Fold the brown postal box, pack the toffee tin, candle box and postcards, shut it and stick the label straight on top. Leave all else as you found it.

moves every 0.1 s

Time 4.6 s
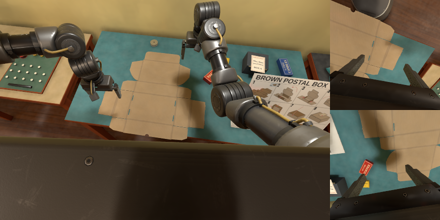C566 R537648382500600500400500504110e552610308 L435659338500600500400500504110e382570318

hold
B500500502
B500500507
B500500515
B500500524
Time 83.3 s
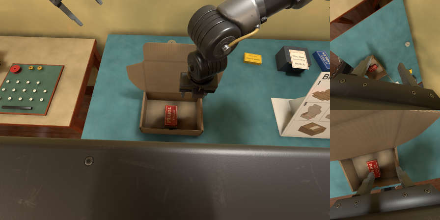C566 R529629323501599512600500494062e578530331 L446580364524595518568470567075e383507311

R542469520e554475484
R542473524e553479481
R543476528
R543478531
R542479532
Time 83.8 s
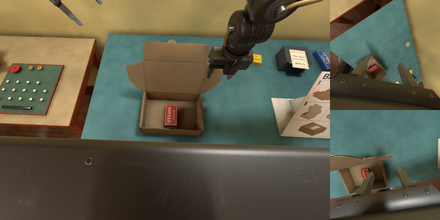C566 R550616335501599512600500495062e603520321 L445579364524595518568470567075e382507311

R542479533
R542478532
R542478532
R542479532e520490483
R540480531
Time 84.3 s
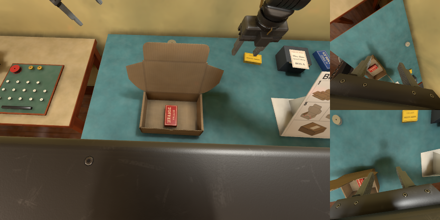C566 R571605351501599511600500494062e618516311 L445580364524595518568470567075e382507311

R535481527
R529485522
R517491513 L500500500
hold
hold
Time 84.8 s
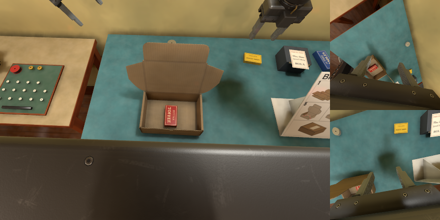C566 R583599360501599512600500494062e621514308 L446580364524595518568470567075e382507311

hold
hold
hold
hold
R499500499
hold
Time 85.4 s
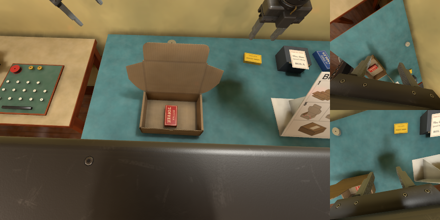C566 R583599360501599512600500494062e621514308 L446580364524595518568470567075e383507311

hold
R500500500
hold
B501500498
B501500494
B500500486
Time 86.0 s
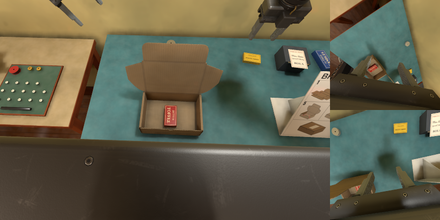C566 R583599360501599512600500494062e621514308 L446580364524595518568470567075e382507310

B499500478
R502500499 B500500470
L502499499 B500500462
B500500456
R501500500 L502500501 B500500449
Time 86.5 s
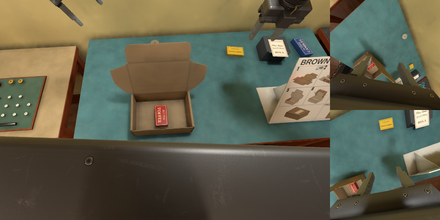C566 R583599360501599512600500494062e621514308 L446580364524595518568470567075e383507311

B500500443
R501500499 B500500438
B500500432
B500500426
R501500499 B500500423
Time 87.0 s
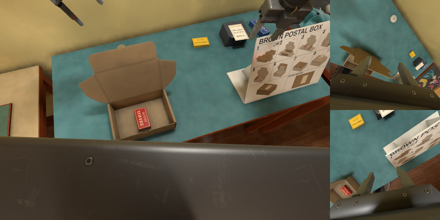C566 R583599360501599512600500494062e619514311 L446580364524595518568470567075e381507308

B500500420
L501500500 B500500417
B500500414
L501499499 B500500413
L501499499 B500500412
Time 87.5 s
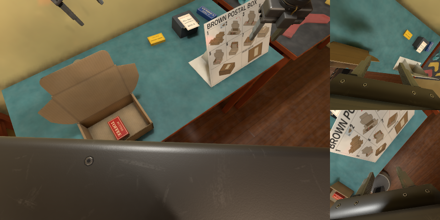C566 R583599360501599512600500494062e619514311 L446580364524595518568470567075e380507307

B500500410
B500500410
B500500412
B500500415
B500500416
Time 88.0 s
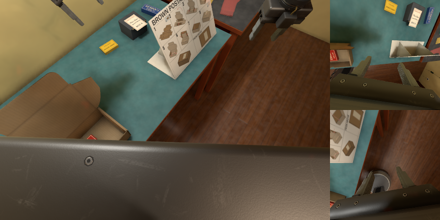C566 R583599360501599512600500494062e619514311 L446580364524595518568470567075e380507308

B500500421
B500500425
B500500429
B500500433
L499500499 B500500438
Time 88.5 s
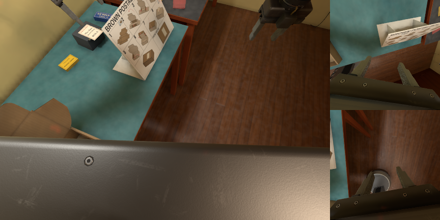C566 R583599360501599512600500494062e619514310 L446580364524595518568470567075e381507309

B500500445
B500500451
R499499500 B500500458
L498500500 B500500465
R498500501 B500500472
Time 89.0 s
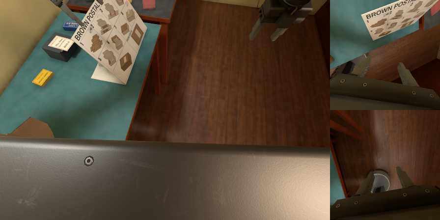C566 R583599360501599512600500494062e620514309 L446580364524595518568470567075e382507310

B500500479
L499500499 B500500487
R499499500 L498500499
B504500499
B512500500
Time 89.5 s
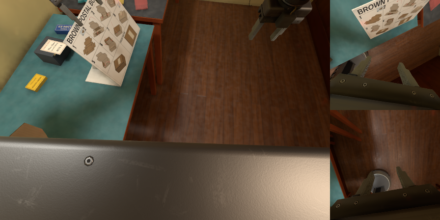C566 R583599360501599512600500494062e621514308 L446580364524595518568470567075e383507311

B521500500
B529500500
B537500500
B545500500
L500500501 B552500500
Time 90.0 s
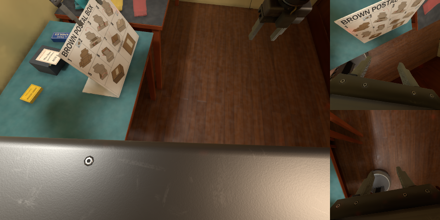C566 R583599360501599512600500494062e621514306 L446580364524595518568470567075e382507309

B557500500
B563500500
B567500500
B570500500
R500501501 B572500500
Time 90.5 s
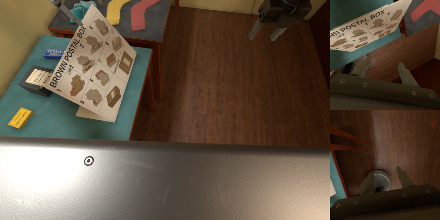C566 R583599360501599512600500494062e621514304 L446580364524595518568470567075e382507307

B573500500
B571500500
B570500499
B568500499
B565500500
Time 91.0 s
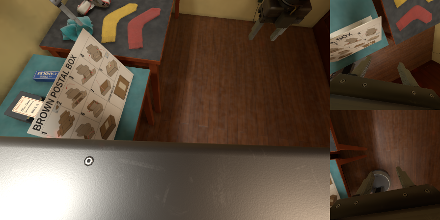C566 R583599360501599512600500494062e621514304 L446580364524595518568470567075e382507308

B561500500
B555500500
B549500500
B541500500
B534500500
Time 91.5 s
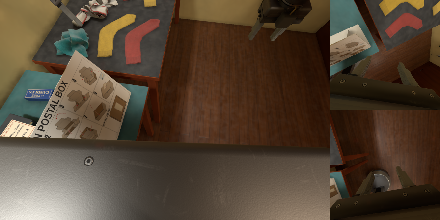C566 R583599360501599512600500494062e621514305 L446580364524595518568470567075e382507309

B525500500
B517500500
hold
B502500503
B501500509
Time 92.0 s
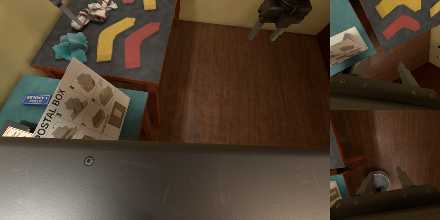C566 R583599360501599512600500494062e621514307 L446580364524595518568470567075e383507311

B502500518
B503500527
R498501503 L498502502 B505500535
R497500502 B506500543
L498500500 B507500550
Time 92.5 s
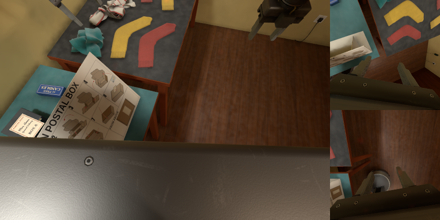C566 R582599360501599512600500494062e622514305 L445580364524595518568470567075e384507312

B508500557
B509501563
L499500499 B509501570
R499500501 B510501574
B511501578
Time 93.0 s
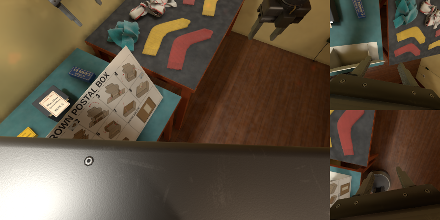C566 R582599360501599512600500494062e623514304 L445580364524595518568470567075e384507313

B511501580
R499500500 B511501583
L500499499 B512501587
B512501588
B512501587
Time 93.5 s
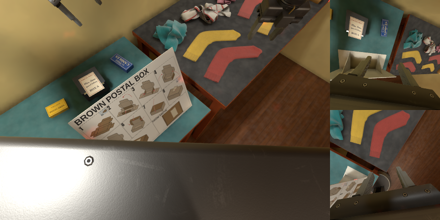C566 R582599361501599512600500494062e623514304 L445580364524595518568470567075e385507314

B511501587
L499500499 B511501585
B511501583
B511501580
B511501577
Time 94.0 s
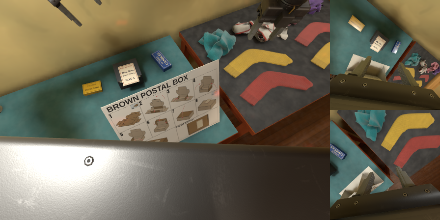C566 R582599361501599512600500494062e623514305 L445580364524595518568470567075e384507313

L501500500 B510501572
B509501568
B508501560
R501499498 B508501554
L501499499 B507501548
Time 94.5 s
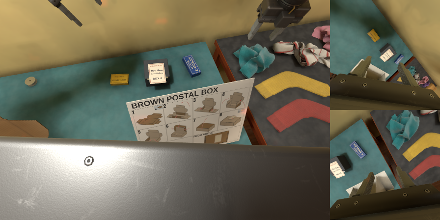C566 R582599361501599512600500494062e622514306 L445580364524595518568470567075e384507312

R502500499 B505501540
B504501532
B503501525
L502499499 B502501517
R502500499 L502499500
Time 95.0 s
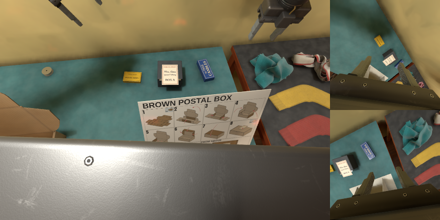C566 R583599360501599512600500494062e621514308 L445580364524595518568470567075e383507311

hold
R502500499
hold
L500500500
hold
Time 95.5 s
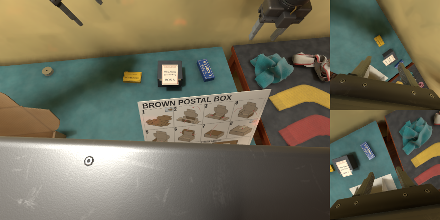C566 R583599360501599512600500494062e621514308 L446580364524595518568470567075e382507311

hold
hold
hold
R494512504501498500500 L503515501498496501500 B500500500
R486526510502496500503 L506532503497491502500
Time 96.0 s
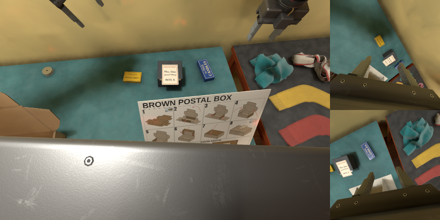C566 R581602361501599513600500496062e620515309 L446583365522596518566472570075e383508313

R479540516502494500500 L509548506495487503500
R476545519503493501504 L511553509495485503500
R475548519504492501500 L511556509494484504500e526525526
R475547518504492501500 L511556506494483504500e527527525
R474548518504492500500 L511556505494483504500e528530524
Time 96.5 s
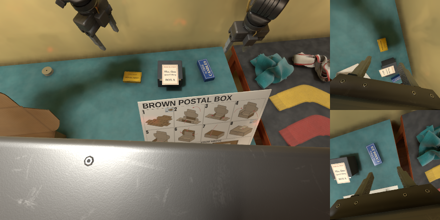C566 R569625370498598517600500509066e612528319 L451610368512598512546483587075e394520324

R474547518504492500500 L511555505495483504500e528533522
R473548519504492501500 L511557507495484504500e532536521
R475546519504492501503 L511556507494484503500e532537518
R478541516503493501500 L512556507494484503500
R483532512503494500500 L511553506495484504500
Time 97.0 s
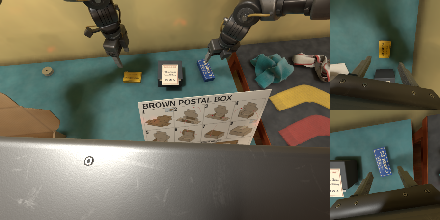C566 R557647379495597522598500522069e599545327 L457639371504600504520495598075e410538334

R489518507 L510548505496486503500
R496506503 L508538504496489503500
L504523502498493502500
L502509500
hold
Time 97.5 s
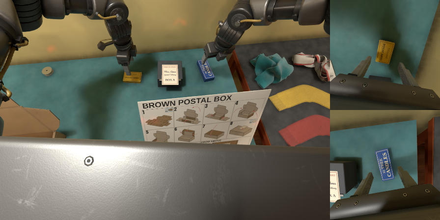C566 R555651380495597523597500523069e596549328 L460652373499600500506500600075e421552337

hold
hold
R500500500
hold
R501500500 L500499500
hold
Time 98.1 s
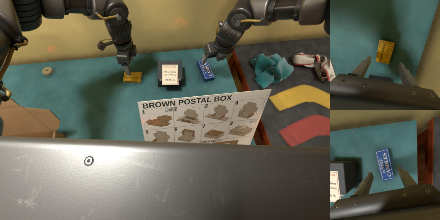C566 R555650380495597523597500523069e596549328 L460652373500600500507500600075e421551337

hold
R500500499 L500499499
hold
hold
R500509501500500501497 L499510499500500500497
R499520502 L498520498
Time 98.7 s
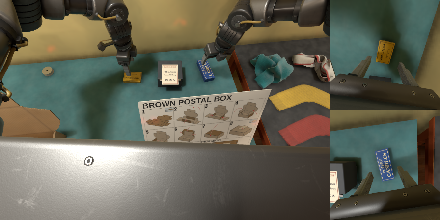C566 R556653380494597523597500523069e596550328 L460654373499600500507500600072e421552337

R498530502500500500500 L498530497
R497532503500500499497 L499532498500500499497
R497530504500500500497 L499531498
R498525504e492524499 L499526499500500500496
R499521504501500500497e494522498 L500522499
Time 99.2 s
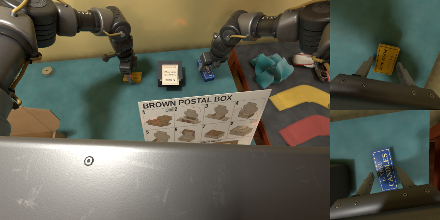C566 R555667382494597523597500523059e592561328 L459669371500600500507500600065e424563336

R500518504 L500519499
R500512503 L500512500
hold
hold
R499499500500500500497 L500499499500500500497
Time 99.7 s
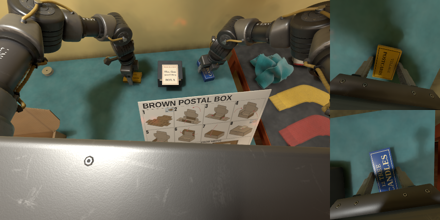C566 R555671383494597524597500523056e589566328 L459673371500600500507500600065e425567335

R500499500
R500500500500500500497
L500500500500500500497
R500500500500500500497 L500500500500500500497
hold
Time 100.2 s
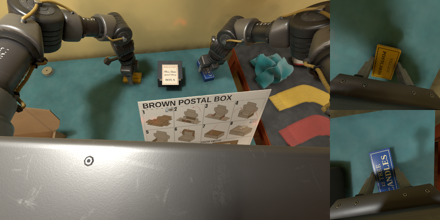C566 R554671383494597523597500523052e589566328 L459673371500600500507500600059e425566335

R500499500500500500497 L500500500500500500497
hold
L500500500500500500497
hold
L500500500500500500497
hold
L500500500500500500497
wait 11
R500498499 L500498499
R500491499 L500491499e497490501
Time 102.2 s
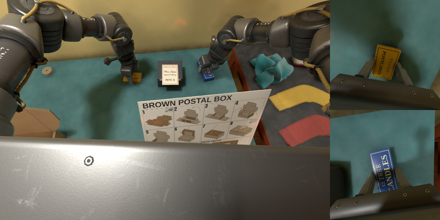C566 R554671383494597523597500523051e589566328 L459672371500600500507500600057e425566335

R500482500 L500480500e494483502
R500471499 L500468499e491475503
R499463496 L501459497
R498456490 L502451492
R496455483 L504448487
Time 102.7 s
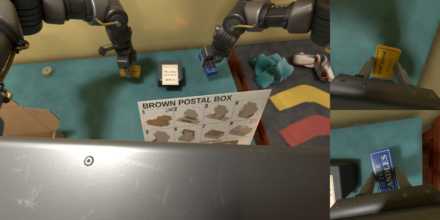C566 R554654381494597524597500523051e594555328 L460654369500600500507500600057e420554336

R495454477 L504447483500500500500
R493455473 L505447481e486461497
R493455471 L505446480
R493456471 L505447480
R493456471 L506448479e493465493
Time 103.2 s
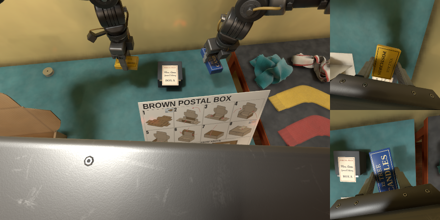C566 R551633367494597524597500523051e603541325 L462628360500600501507499600057e413537335

R493455472e507466492 L506447480e496455490
R493455471e505464491 L506447480e498453488
R493455470e503464491 L505447480e500452486
R493456470e503467490 L505455482e501458486
R492457472e501468490 L504463486e501466487
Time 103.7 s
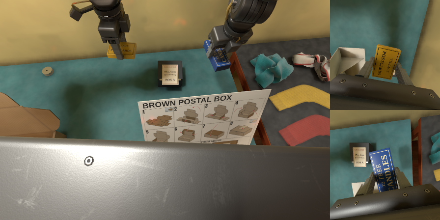C566 R547609353494597524597500523051e605523321 L465603351500600501506499600057e412513329

R493462476e500471490 L502479492
R495470481e500476491
R497482489 L500499500
R498493496 L500500501
hold
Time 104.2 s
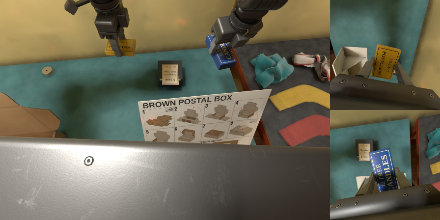C566 R545599346495597524597500523051e605513317 L465599350500600500507500600057e412509327

hold
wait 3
R499499499 L500500499
hold
hold
hold
